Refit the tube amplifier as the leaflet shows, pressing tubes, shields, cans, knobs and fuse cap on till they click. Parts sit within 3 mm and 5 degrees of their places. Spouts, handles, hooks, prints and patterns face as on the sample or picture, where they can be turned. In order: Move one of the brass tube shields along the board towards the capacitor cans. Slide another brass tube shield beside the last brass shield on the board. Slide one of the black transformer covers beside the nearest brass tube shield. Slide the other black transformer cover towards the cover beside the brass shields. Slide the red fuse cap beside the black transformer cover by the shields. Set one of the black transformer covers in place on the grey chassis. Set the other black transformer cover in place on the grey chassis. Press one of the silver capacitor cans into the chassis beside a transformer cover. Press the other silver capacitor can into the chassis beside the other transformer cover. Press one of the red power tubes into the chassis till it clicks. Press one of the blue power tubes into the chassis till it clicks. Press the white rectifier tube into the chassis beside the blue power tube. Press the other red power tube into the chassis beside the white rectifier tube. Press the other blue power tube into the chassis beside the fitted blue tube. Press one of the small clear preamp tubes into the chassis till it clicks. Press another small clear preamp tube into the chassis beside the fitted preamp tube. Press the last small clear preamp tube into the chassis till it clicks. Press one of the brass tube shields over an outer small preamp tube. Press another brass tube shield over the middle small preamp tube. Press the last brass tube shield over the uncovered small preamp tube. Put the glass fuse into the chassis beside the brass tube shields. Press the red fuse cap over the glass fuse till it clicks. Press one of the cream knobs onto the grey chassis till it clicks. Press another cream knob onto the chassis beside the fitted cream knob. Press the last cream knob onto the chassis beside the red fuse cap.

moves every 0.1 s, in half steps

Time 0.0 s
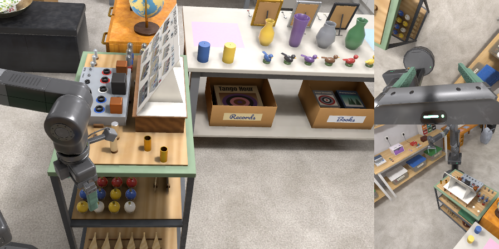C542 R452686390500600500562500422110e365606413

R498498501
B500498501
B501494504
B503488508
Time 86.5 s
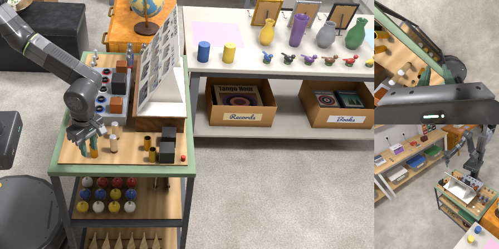C542 R438727461500600500439500420029e371615494

B515547470
B513541473
B510535477
B508528481
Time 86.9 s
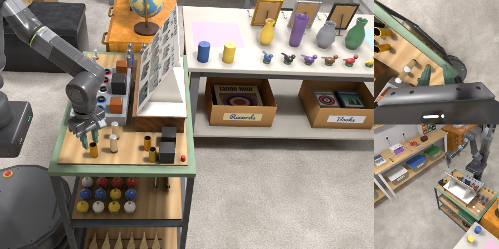C542 R438727469500600500433500425029e373615507

B506521486
B504514491
B502507496
hold
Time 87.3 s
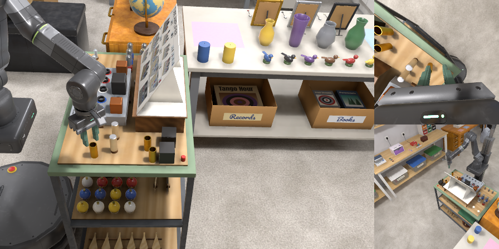C542 R438727471500600500432500427029e374615512

hold
hold
hold
R514502507499494498500
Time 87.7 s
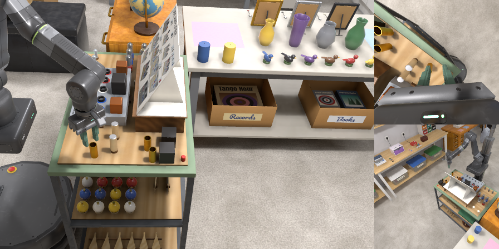C542 R438727471500600500432500427029e374615512

R532504511498486496500
R555508518497478493500
R572512521498472490539
R585514524498468490500
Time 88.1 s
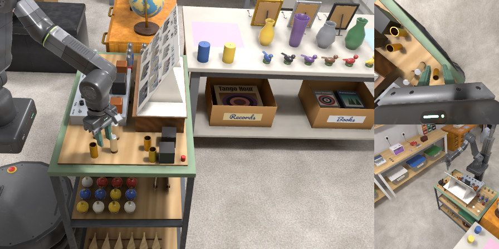C542 R451729475505600499446502416029e380617513

R587514525497468488500
R588514527497466488500
R588512527497466488500
R588514527494466487500
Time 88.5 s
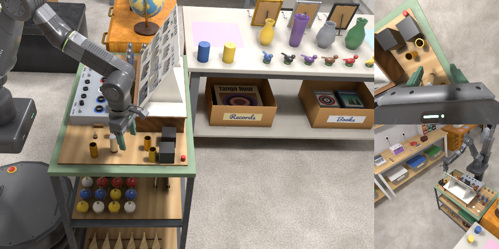C542 R470733480513599498469503405068e390624514

R586514528494466487500
R586512528497466488500
R588512527497466488500
R585514524497468488500
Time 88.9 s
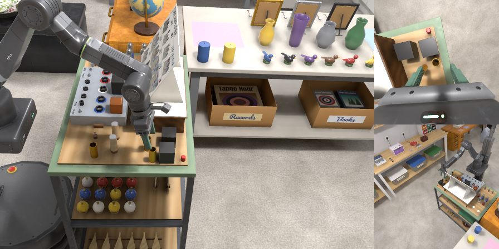C542 R487735485521598499490501400068e400631516

R576514524498470490500
R550520516498480492500
R524526508500490496500
R506518504
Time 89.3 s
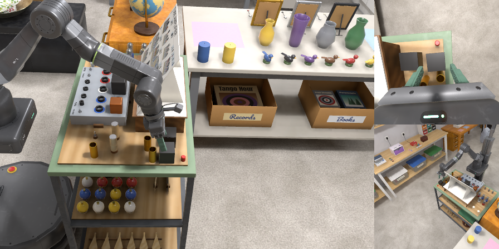C542 R499741489525597502506500400068e407638516

R501506502499500498500
hold
hold
hold
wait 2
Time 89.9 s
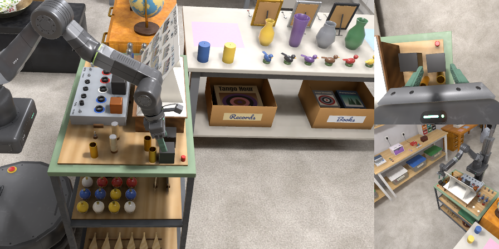C542 R499741489526597501506500400068e408638517

R502514504
R506530504
R511540504
R510542502
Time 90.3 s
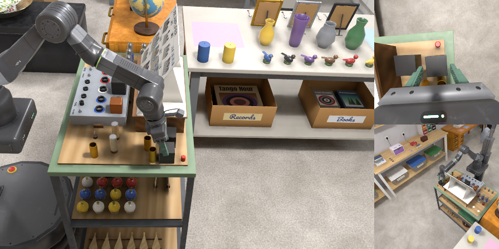C542 R501748489526597502506500400068e411641516

R510540502
R507534501
R505518502
hold
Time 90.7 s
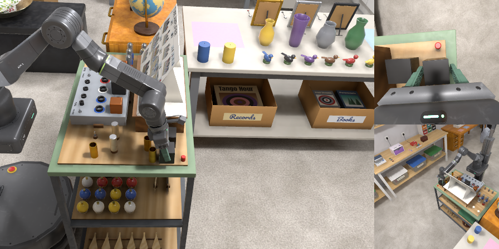C542 R502754489526597502506500400068e414646516

hold
R496498500500500500473
hold
R498498501
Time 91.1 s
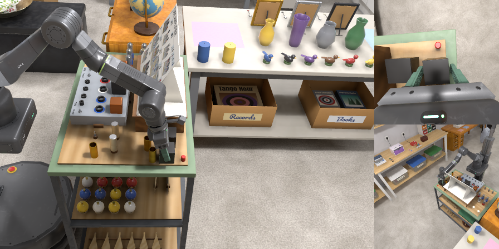C542 R502754489526597502506500400060e414646516

hold
hold
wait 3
R494480501
R488458499
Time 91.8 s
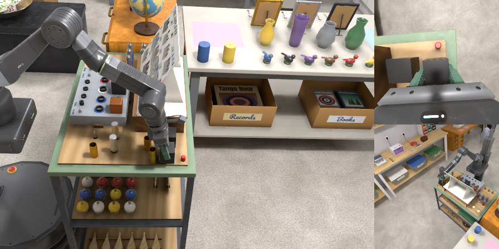C542 R502753489526597502506500400055e414645516

R482430500
R476416500
R459418502
R439434502
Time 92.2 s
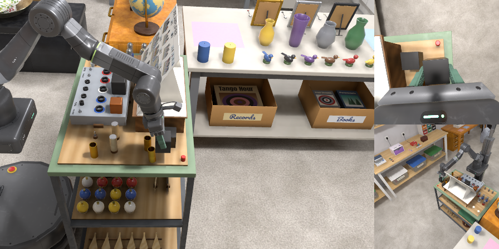C542 R497737489526597501506500400055e405635517

R419456503
R402474504
R394482506
R395482512
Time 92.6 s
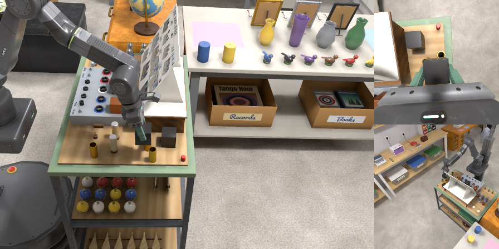C542 R478731490526596502506500400055e390623518

R401480525
R409478541
R422478564
R437480581
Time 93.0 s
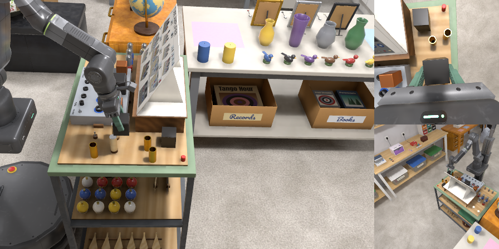C542 R460727496526596501506500400055e374613523

R458480593
R471482598
R479482601
R482482602
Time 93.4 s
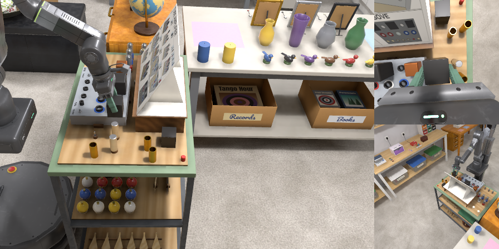C542 R452723516526597501506499400055e364609531

R485484598
R485488589
R489502561
R495516531
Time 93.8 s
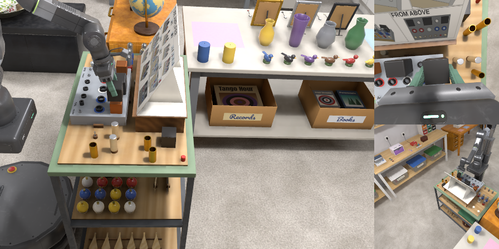C542 R449721537526597501506499400055e360608536

R498516510
hold
R497498499500502500500
hold
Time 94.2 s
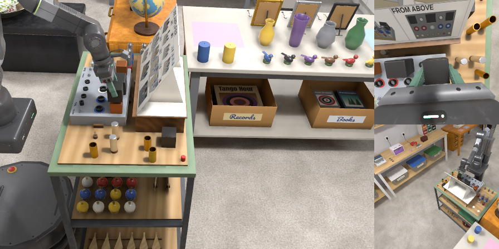C542 R449723538526597502506500400055e361609537

hold
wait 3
R500508500
R498518501
R498524501
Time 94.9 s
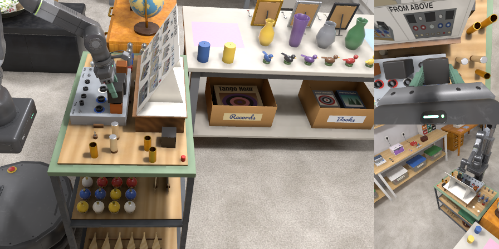C542 R449725538526597501505500400055e363609537

R497526499
R497534499
R497550499
R496566497
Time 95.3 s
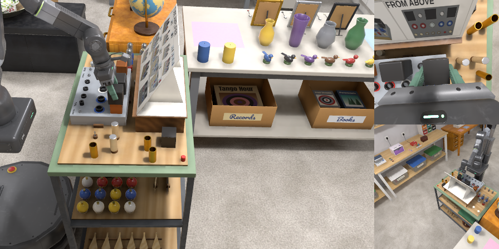C542 R449728539528596499506498400056e365610538

R496570497
R499540498
R497520499
hold
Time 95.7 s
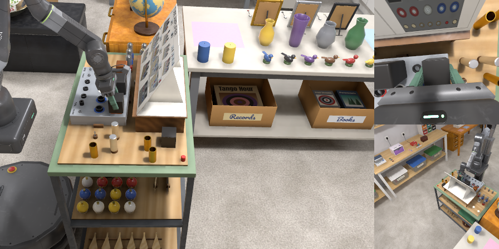C542 R449740538526597501505500400055e373613539

R498500501
hold
hold
hold
R497504499
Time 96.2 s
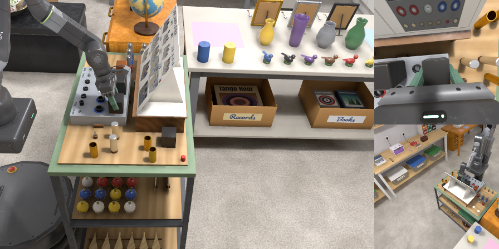C542 R449740538526597501505500400055e373613540

R497508499
hold
hold
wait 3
R500500500500498500510
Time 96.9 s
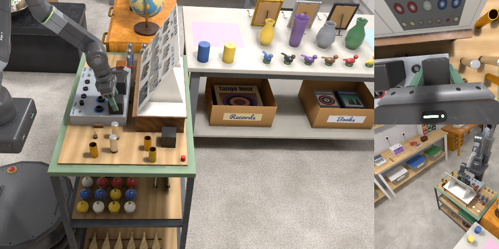C542 R449741538526597501505500400055e374614540

R500500500500498500504
hold
hold
hold
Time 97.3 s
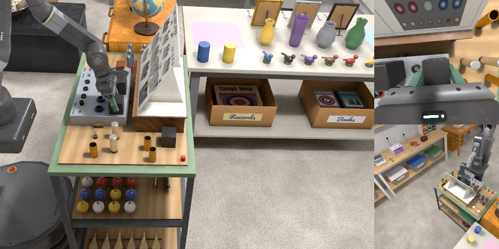C542 R449741538526597501506500400059e374614540

hold
hold
R497478499
R497454499
R499426498
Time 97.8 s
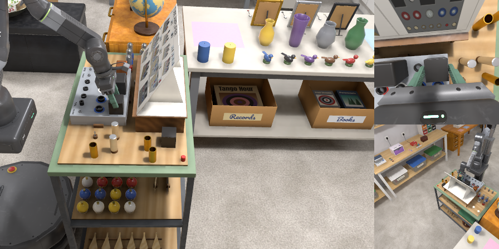C542 R449735538526597501506500400059e371612539

R503412492502496499500
R513424476503484496500
R525452459505472496500
R534482451505464496500
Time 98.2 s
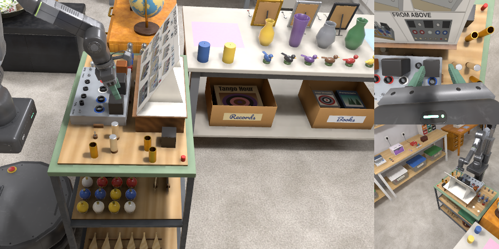C542 R453721532527596508520502402059e362609534

R536502450505462496500
R533512449505462496500
R533514449505464496509
R533512449505464496500
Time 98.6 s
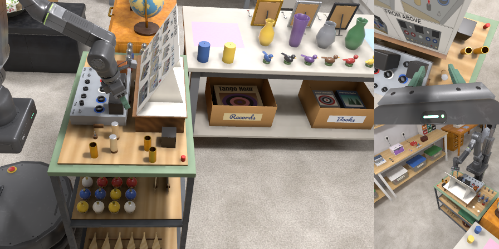C542 R459724523527595517543504410059e371612529

R533512449505462496500
R531512450504462494500
R531512450505462493500
R534510455506462495500
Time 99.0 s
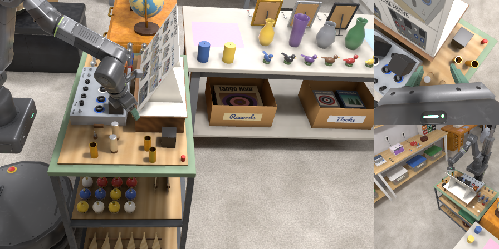C542 R468727510524593530569505428068e381617521

R538512460505464496500
R543512469504464494500
R543512475504464494500
R548510484506462495500
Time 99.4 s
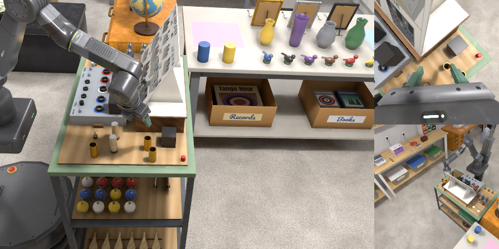C542 R477730504517591538586505449068e393625515

R553512490506462495500
R556512496505464496500
R558510501504464494500
R560510505505464493500
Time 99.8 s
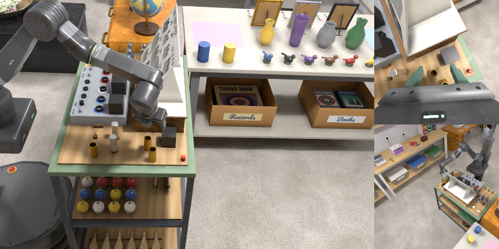C542 R490732503509589545597503475068e405637510

R560512505506464495500
R557514504505464496500
R553518504505468496500
R535528503503480496500
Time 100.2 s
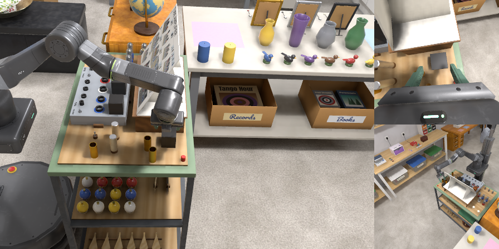C542 R502736503499587550600501500068e418653508

R516534501501490497500
R503520501
R498506501
hold
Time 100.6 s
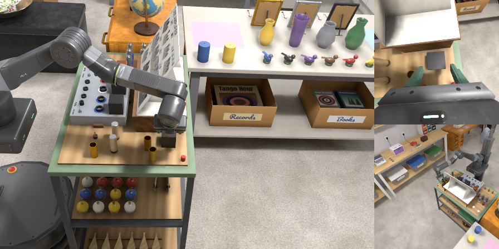C542 R503740504499587550600500502068e421658508

hold
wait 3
R497510508
R497522517502500499500
R497530521
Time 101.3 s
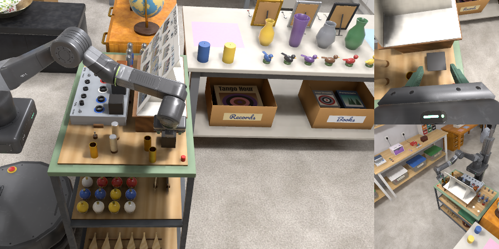C542 R503743505499587550600500502068e421658509

R497532521
R497534521
R497534521
R498530519
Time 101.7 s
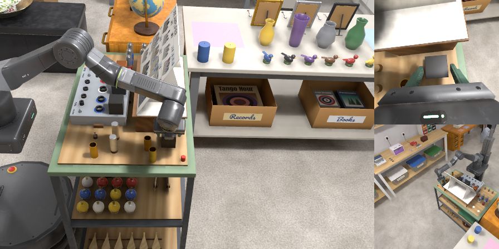C542 R502749509499586551600500502068e423660510

R497524517
R498512510
hold
R498498501
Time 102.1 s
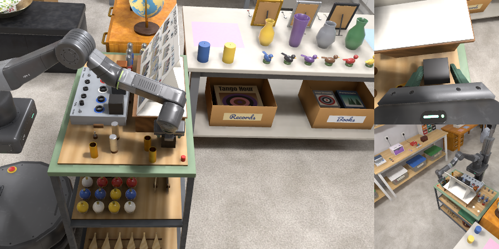C542 R502754511499586550600500502068e424661511

R498498501500500500473
hold
hold
hold
hold
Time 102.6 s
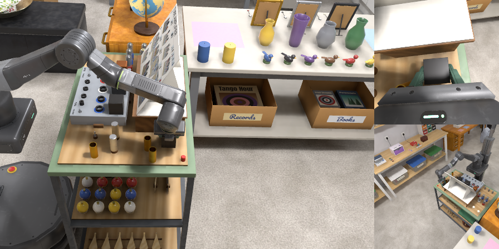C542 R502753511499586551600500502055e424661511

hold
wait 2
R498480490
R497458479
R498430468
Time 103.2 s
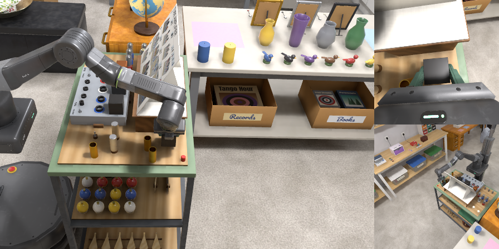C542 R502748508499586550600500502055e423660510

R499408465
R500392473
R497386488
R484390499500504500500
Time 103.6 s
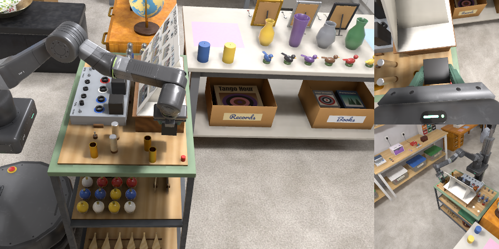C542 R502726504499586550600500502055e418654508

R465398501500510500500
R434426501500522500500
R408456502500530500500
R396478510500534500500
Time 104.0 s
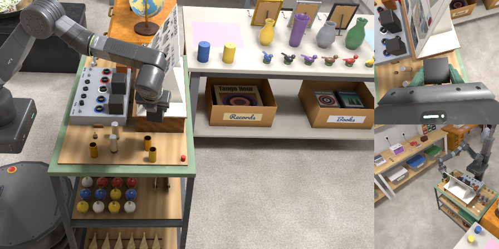C542 R487712504509586550599499484055e403635510

R399486521498536501500
R413490541498538501500
R430490562500538500500
R447490585500538500500
